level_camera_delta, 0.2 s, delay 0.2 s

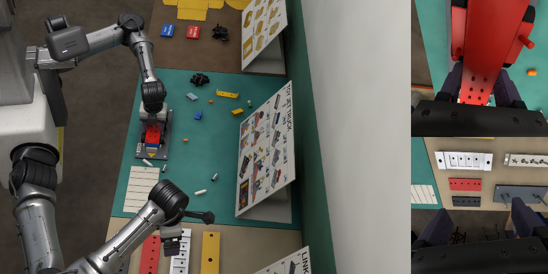R -38 1120 578, 0 100 0, 17 0 -99, 94. L -123 1328 1128, 0 100 0, 100 0 -5, 51. Base. Camera 2194, 4 78 63, 100 -5 0

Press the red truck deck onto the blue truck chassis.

R500499499 L500494501500500500515 B500500500
